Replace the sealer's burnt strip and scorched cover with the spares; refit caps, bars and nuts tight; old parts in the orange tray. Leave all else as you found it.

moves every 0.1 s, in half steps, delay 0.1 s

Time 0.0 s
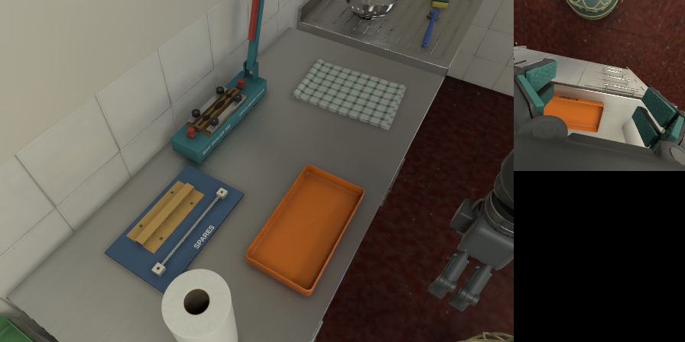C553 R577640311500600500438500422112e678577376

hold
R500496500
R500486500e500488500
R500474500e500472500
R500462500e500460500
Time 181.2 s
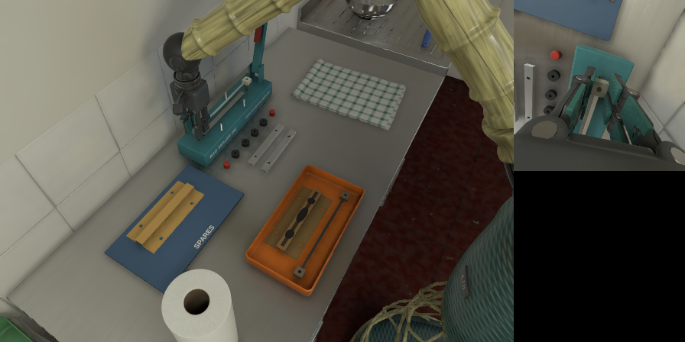C553 R459683434500600500416500554021e558562413

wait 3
R499500498
R499504498
R501508497
R501510497
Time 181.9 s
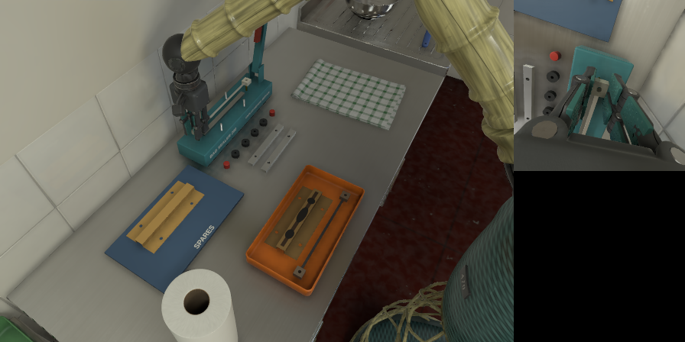C553 R459683433500600500416500554021e558562413

R500508500
R500506500500498500500
R500506500
R502506499500498500500
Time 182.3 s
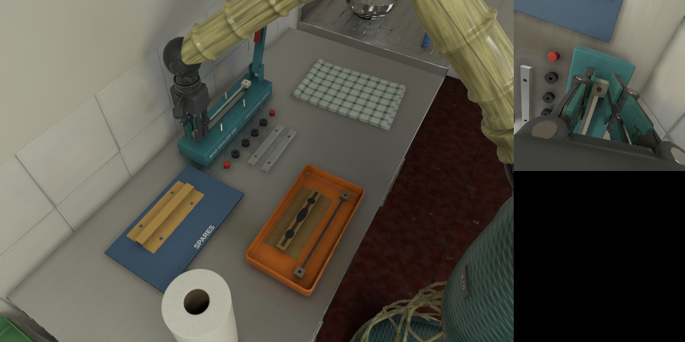C553 R459685433500600500416500554021e557563413

R501504497
R499504498
R500504500500502500500
R500504500
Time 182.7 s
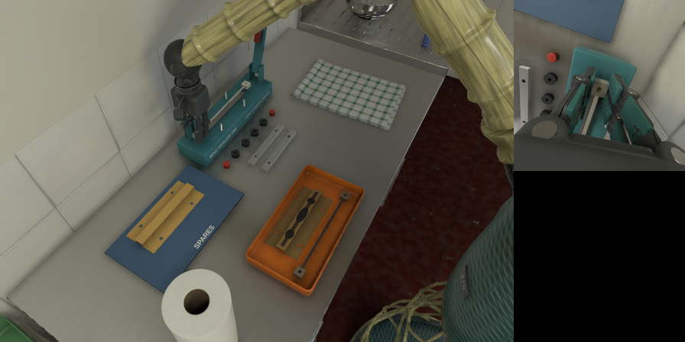C553 R459687433500600500416500553021e557564413

R500504500500502500500
R500506500
R502508499
R502510499500500500500
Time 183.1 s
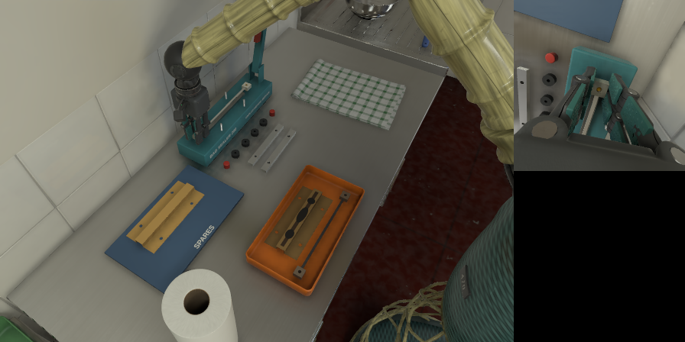C553 R459688433500600500416500554021e556564413

R502510499
R499508498
R499506498
R500504500
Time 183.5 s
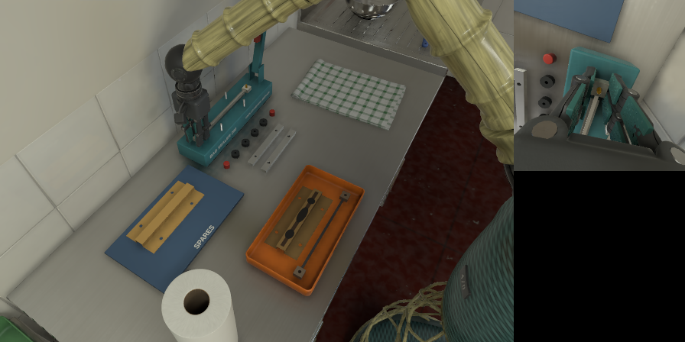C553 R458690433500600500416500554021e555565413

R502502499
hold
hold
R500502500500498500510
R500502500500498500508
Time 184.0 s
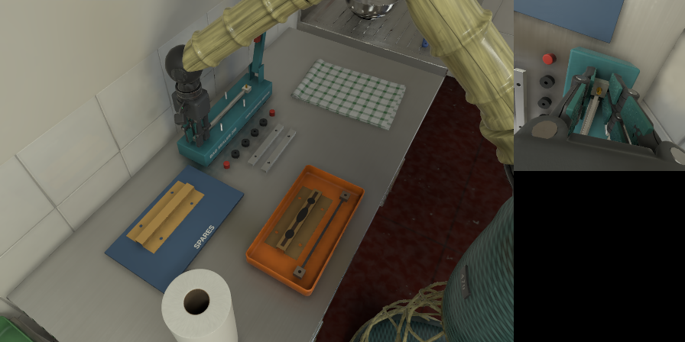C553 R459690433500600500416500554022e555565413

hold
hold
R501496497
R502482499
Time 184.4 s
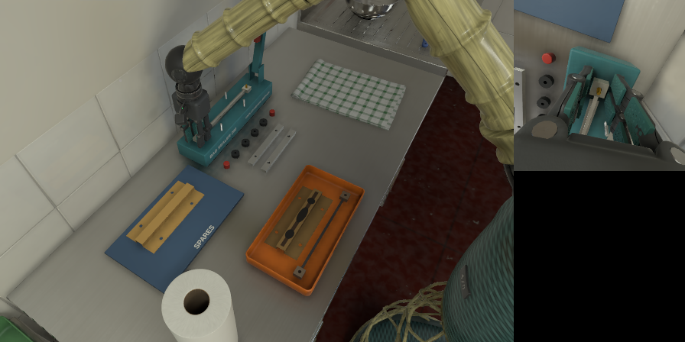C553 R459690433500600500415500553030e555565413

R503464501e514486501
R512454509e526478505
R527454519500498500500e535472512
R548468535500486500500e548472530
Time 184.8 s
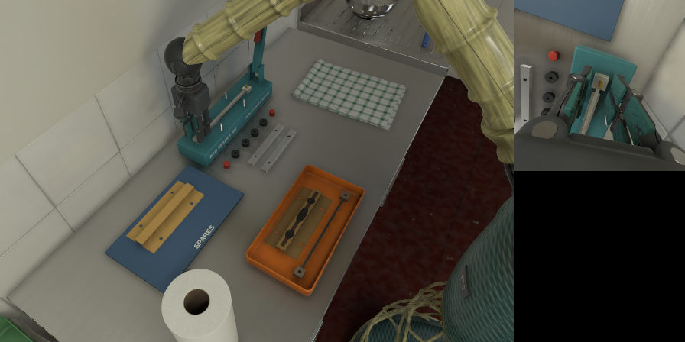C553 R460683435500600500415500553030e561561415

R565482548500468500500e563476552
R577492557500438500500e575488577
R581496559500412500500e586498596
R583498558500400500500e593508603
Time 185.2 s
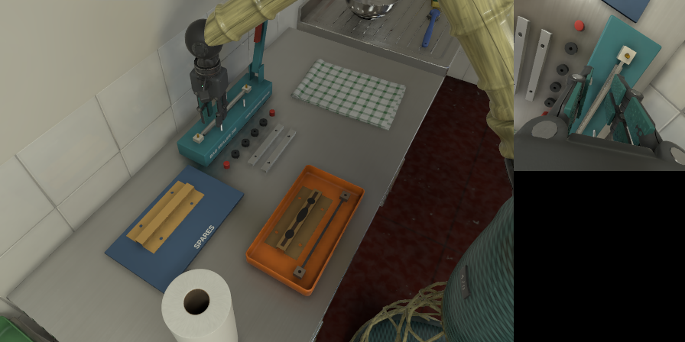C553 R473680444499600500405499530030e572557425

R582500557499396498500e595518604
R582500557501396497500e598526600
R580498558502398499500e601532594
R581500559500410500500e600534583
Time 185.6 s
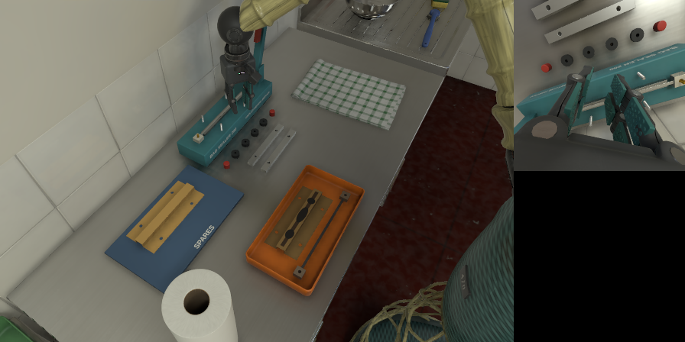C553 R490680456499600500410500455030e593560447

R580502558499428498500e594534570
R570510549501458497500e575524549
R557522538
R536538523502498499500
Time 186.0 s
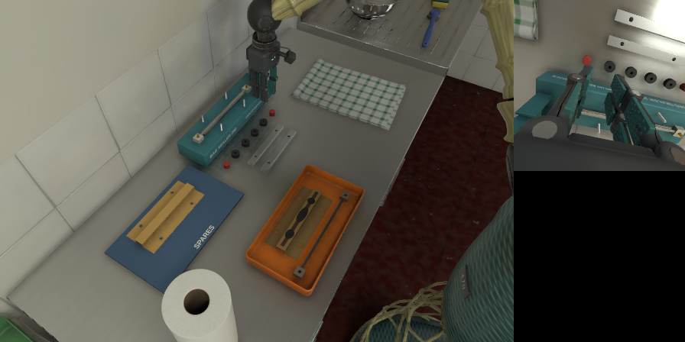C553 R507681469499600500445499416030e613567462

R518550511
R506550503
R501540502e487518510
R500520500500500500500e493514508
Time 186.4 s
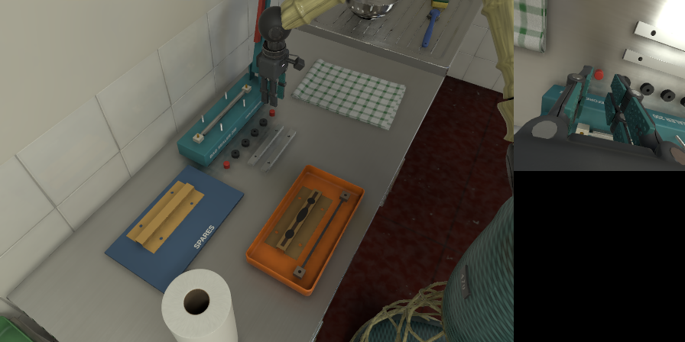C553 R512692472500600500446500416030e614571466

hold
hold
hold
hold
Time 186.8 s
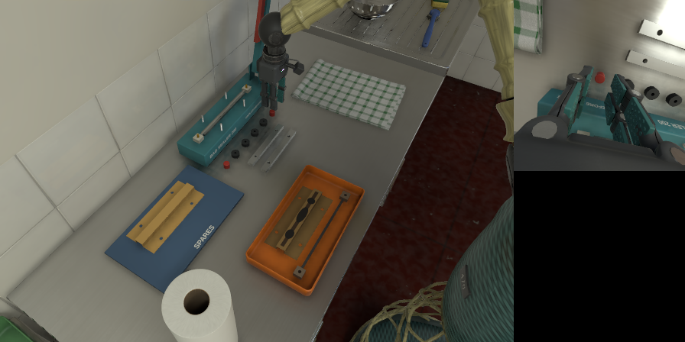C553 R512693472500600500446500416030e613572466

hold
R501510497
R501524497
R499536498
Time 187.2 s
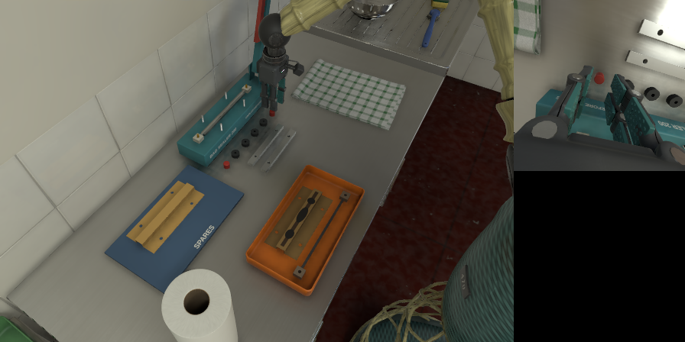C553 R512695472500600500446500416030e613572466

R500540500
R502536499
R501526497
R499512498
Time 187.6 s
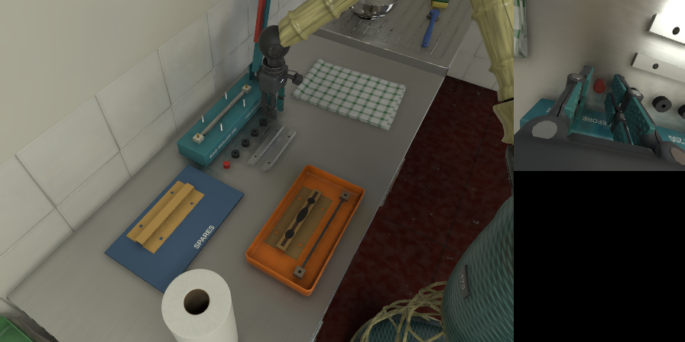C553 R512703472500600500446500416030e609574467

hold
hold
R502498499500500500471
hold
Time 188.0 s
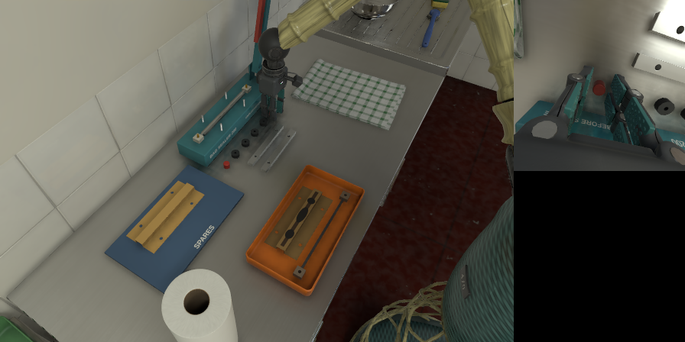C553 R512704472500600500446500416030e608575467

R499500498
hold
hold
hold
R502486499e512502505
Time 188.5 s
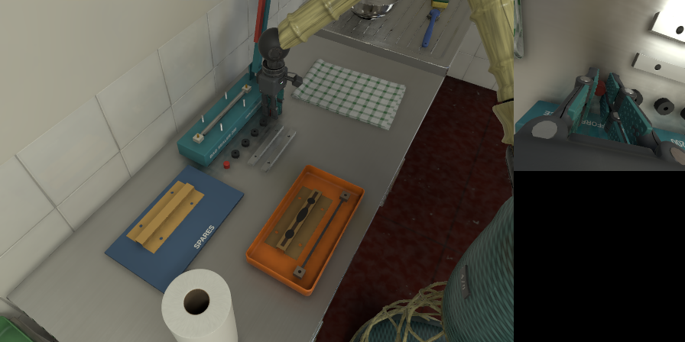C553 R512704472500600500446500416015e608575467

R502472499
R500452500
R499438498
R498430497e527478491
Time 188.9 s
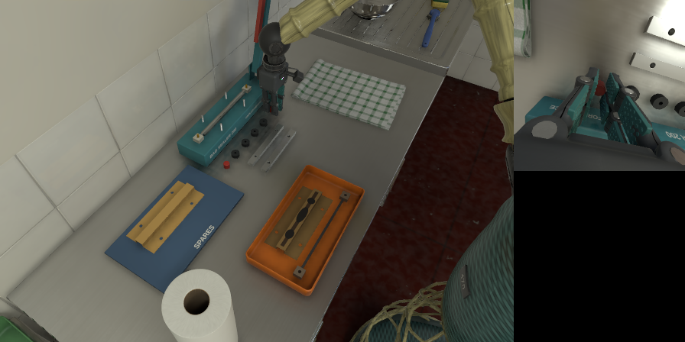C553 R512699473500600500446500416015e611573467

R497432499
R489442509
R473456518
R453472530
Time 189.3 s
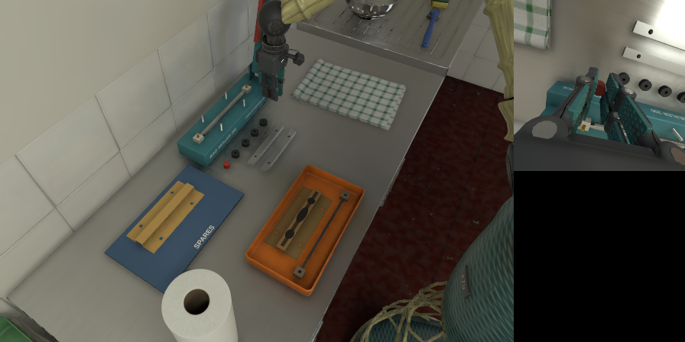C553 R511683474500600500446500416015e615569464

R436486542e451522503
R431498545e446530506
R439504542
R457510530
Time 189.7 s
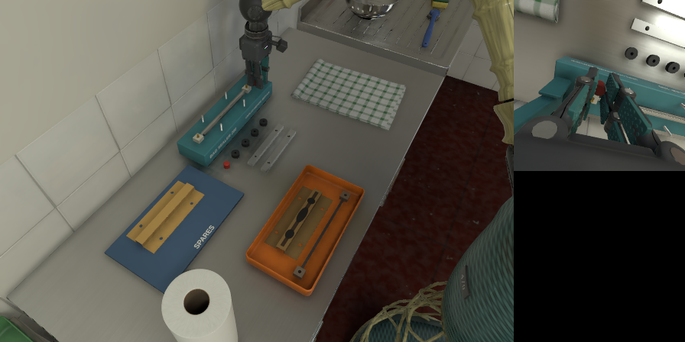C553 R499680481501600500446500416015e606573465

R472512516
R488508507
R497502502
hold
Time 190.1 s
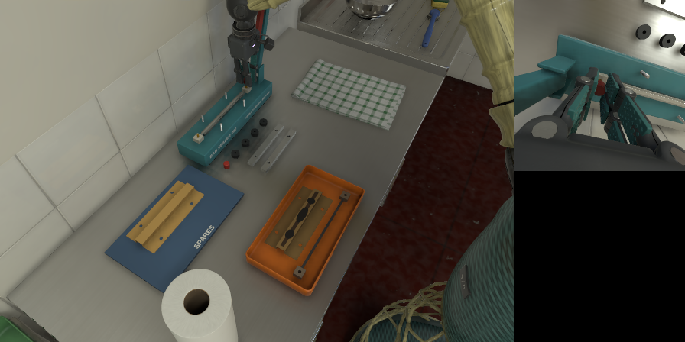C553 R492683486500600500446500416015e600576465

hold
hold
hold
R502498499
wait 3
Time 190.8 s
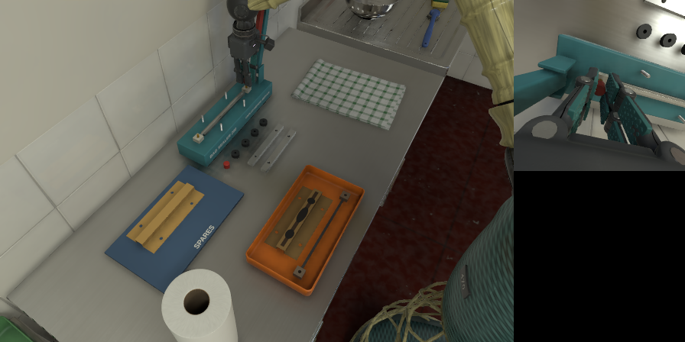C553 R492683486500600500446500416015e600576465

R499500498
R499502498
R498504497
R499508498
R499508498
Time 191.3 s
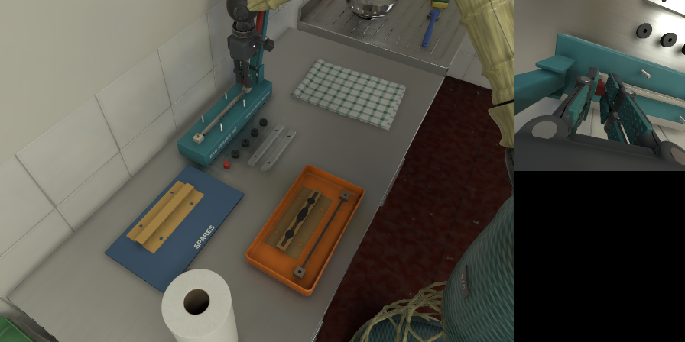C553 R492683486500600500446500416015e599577465

R501504497
R502502496
R503502498
hold
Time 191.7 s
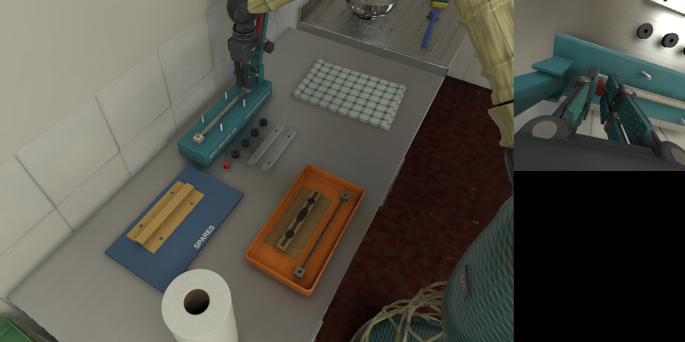C553 R492685486500600500446500416015e599577465

R498500501
R497502499
R499506498
R501508497
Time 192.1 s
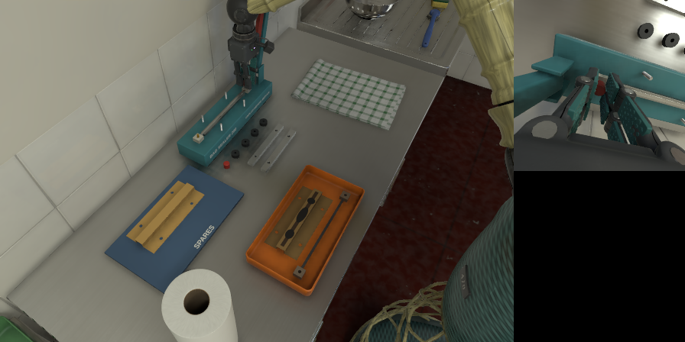C553 R492685486500600500446500416015e599577465

R502508499
R500506500
hold
hold
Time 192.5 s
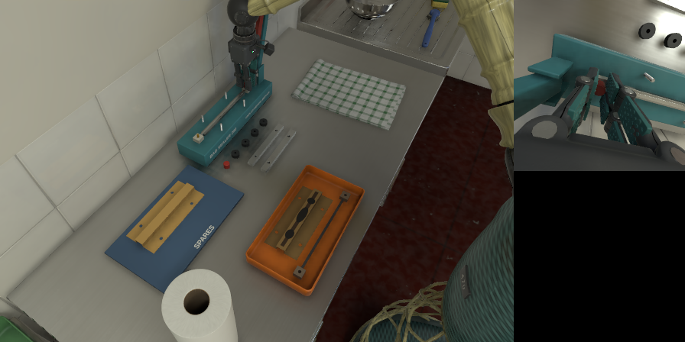C553 R492686486500600500446500416015e598578465

R501510497
R501516497
R501524497
R502530499
R502532499e497518511
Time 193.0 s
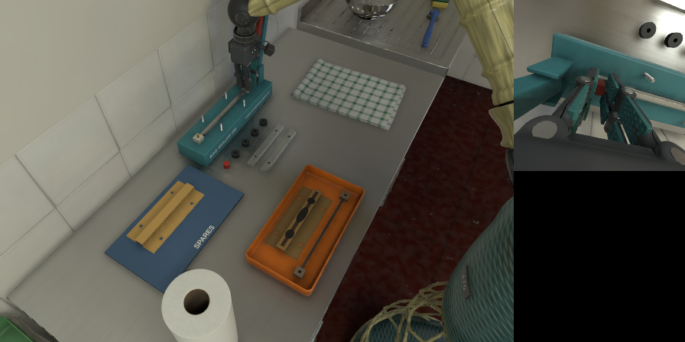C553 R492687486499600501446500416014e598577465

Re497518511
R502524499
R502514499
R502506499
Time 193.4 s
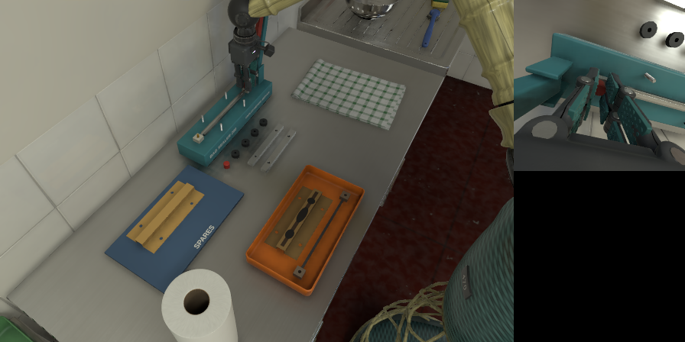C553 R492687486499600501446500416014e598578466

R501498497
R501496497
hold
hold
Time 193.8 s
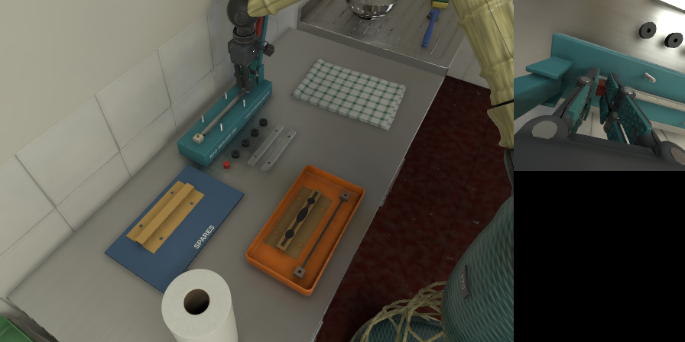C553 R492687486500600500446500416014e599578465

R501496497500500500514
hold
hold
hold
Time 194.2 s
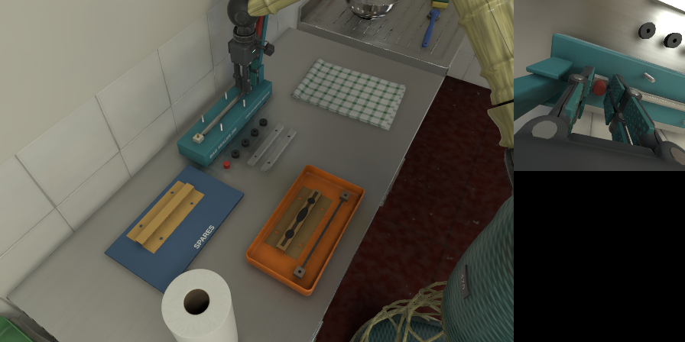C553 R492687486500600500446500416028e599578466

R502490499
R502476499
R497466488
R492468467
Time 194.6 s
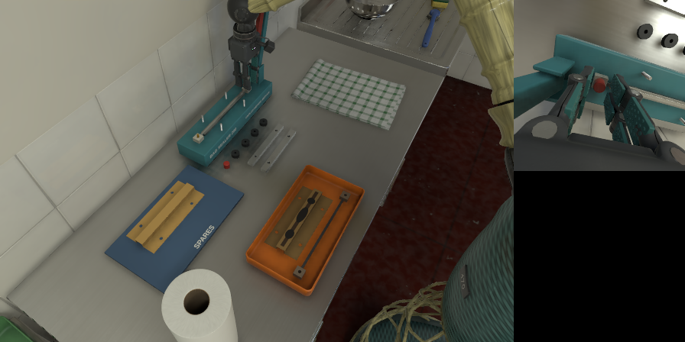C553 R492683485500600500446500416028e600576464

R486478441500508500503e490476478
R481488421500520500500e478470466
R481496407500544500500e465460448
R479498404500574500500e454448429
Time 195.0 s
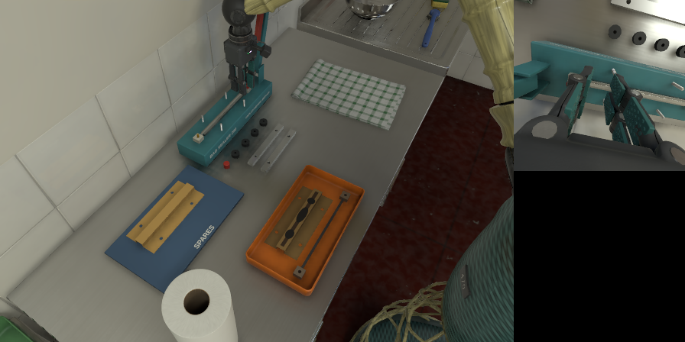C553 R489680472500600500437500422028e598571460

R479496404499594498500e447442413
R479496404500600500500e444442403
R479498404500602500500e446448395
R480498405500602500500e444452389
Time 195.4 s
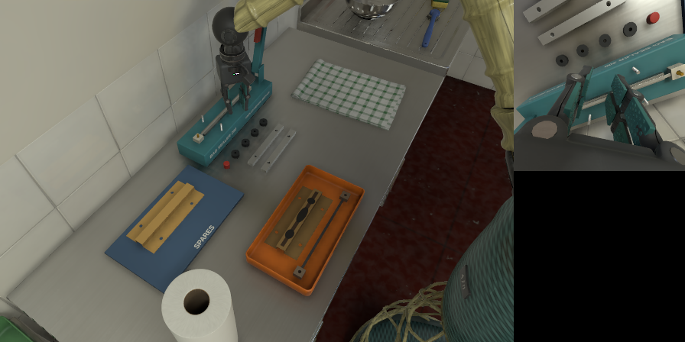C553 R485679452500600500402500481031e587559442

R480500405500598500500e447460385
R479500404500586500500e451466388
R482506409500562500500e458480409
R481514421500530500500
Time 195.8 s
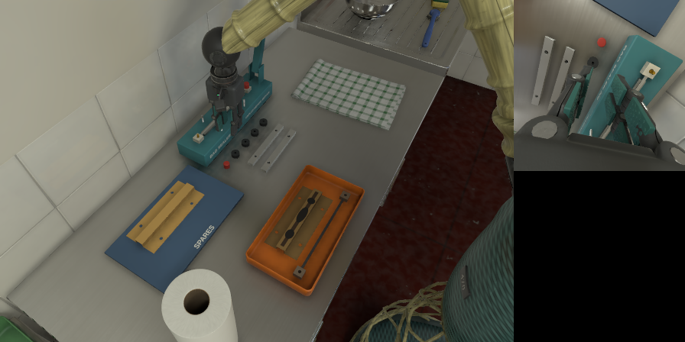C553 R480680431500600501412500547031e575550417

R487530443497510499500
R492548467
R498554485
R501546495
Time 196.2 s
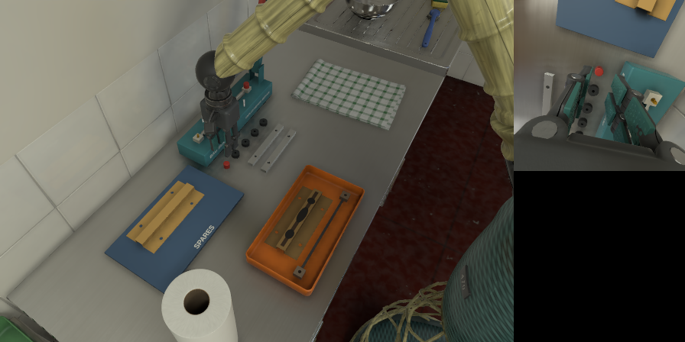C553 R478688420500600500416500554031e568551407

R500528500
R500512500
R500502500
hold
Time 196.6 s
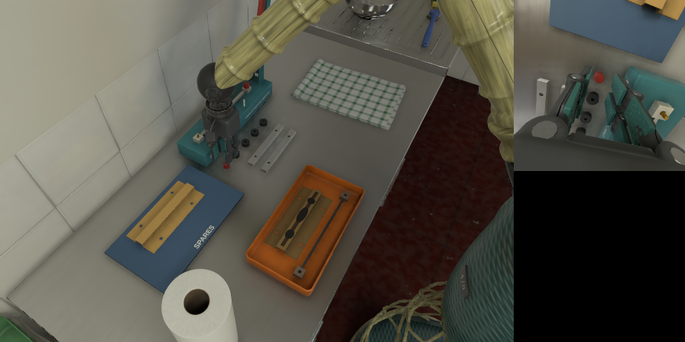C553 R478693420500600499416500554031e564554407

hold
R500510500
R501524497
R501536497e484516505
R500540500e481520507
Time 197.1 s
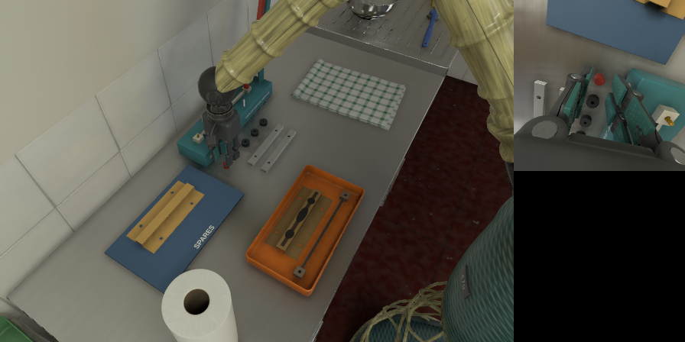C553 R478696420500600499416500554031e563555407

R500538500e481518504
R500528500e488512503
R501514497e494506501
Re500502500
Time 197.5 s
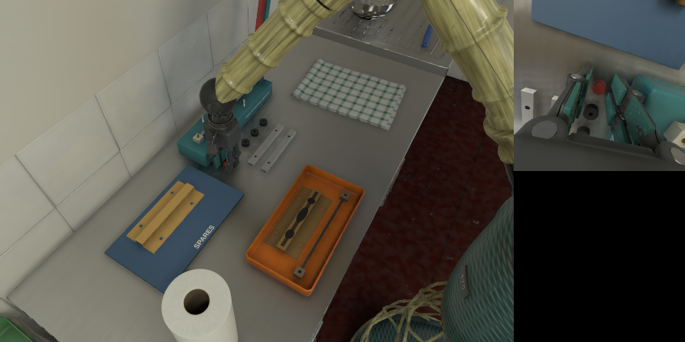C553 R478704420500600499416500554031e559559408

hold
R500498500501500502469
R500500500
hold
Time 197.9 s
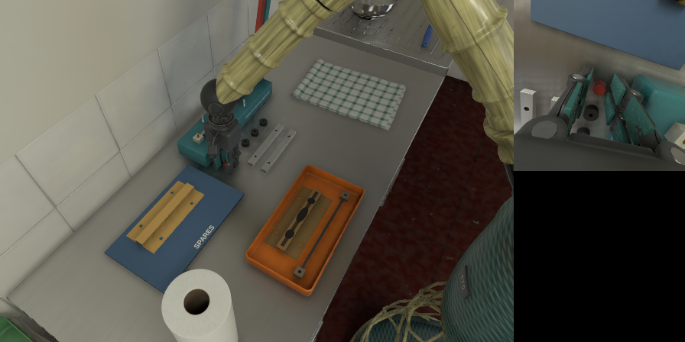C553 R478704420499600500416500554021e559559408

hold
hold
hold
R500488500
R500472500
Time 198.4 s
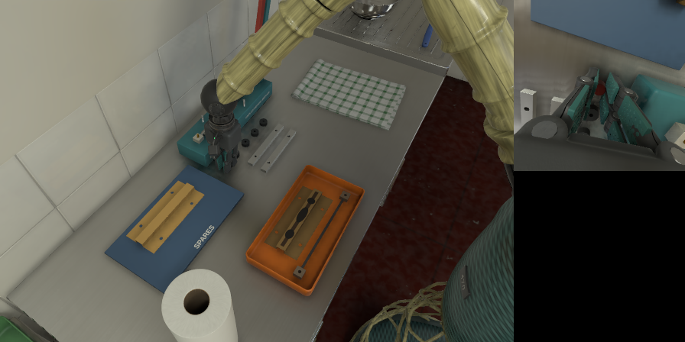C553 R478703420499600500416500554014e559559408

R500452500
R501440497e529472497
R499432498e531470498
R498432501e530474496
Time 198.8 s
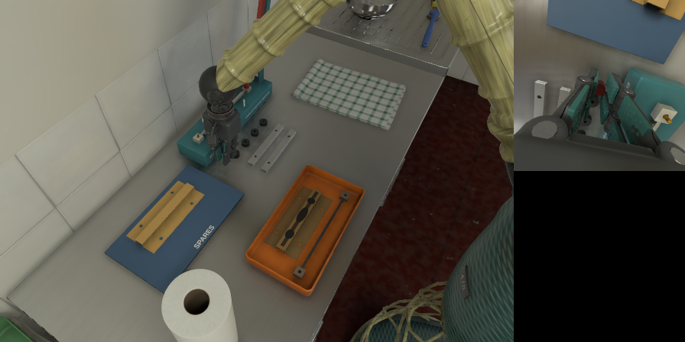C553 R478693419499600500416499554014e564554407

R489440509e521484500
R475454517e507498505
R454472532e485518514
R437488544e468534521
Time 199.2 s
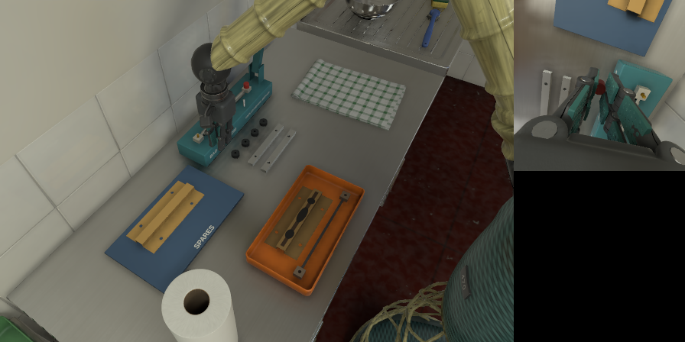C553 R474681422499600500416499554014e569550407

R437498546e462540522
R443504540e463540517
R459510529e470534513
R473514518e477524509
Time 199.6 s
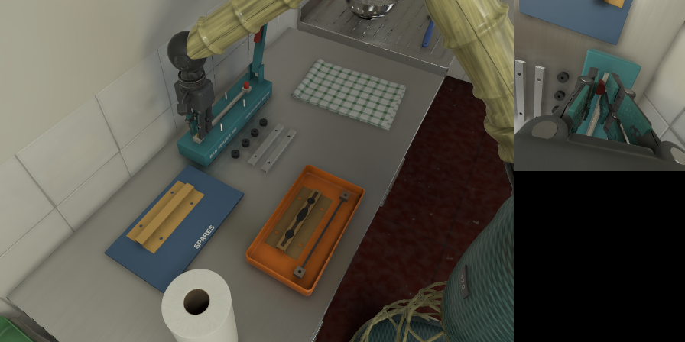C553 R460681432500600499416500554014e560560412

R486510508e489512504
Re497504502
hold
hold
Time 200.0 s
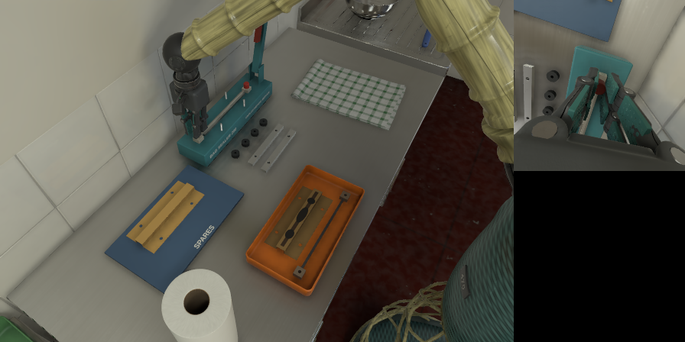C553 R458683433499600500416500554014e558562413

hold
R502502499
R502504499501500497500
R501508497
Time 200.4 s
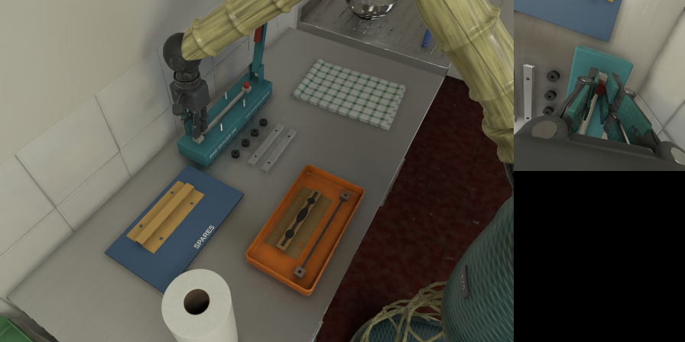C553 R459683433500600500416500554014e558562413

R499510498
R499506498
R501502497
R502500499
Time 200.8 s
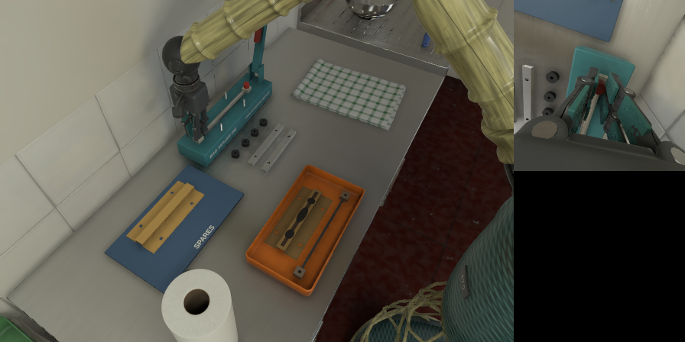C553 R459684433501600500416500554014e557563412

R503502501
R500502500
hold
R499504498
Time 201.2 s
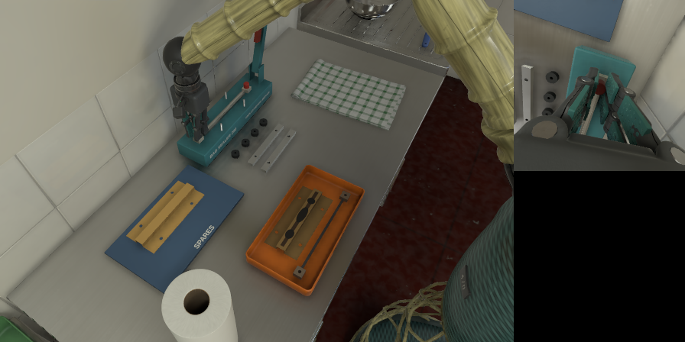C553 R459685433500600500416500554014e557563413

R501506497
R502508499
R500508500
hold
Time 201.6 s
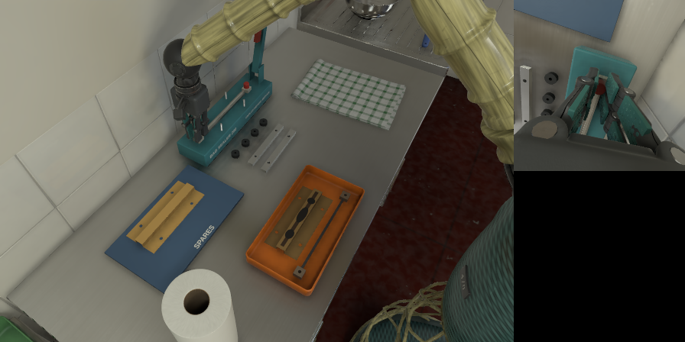C553 R459686433500600500416500554014e556563413

R499500498
hold
hold
R502500499
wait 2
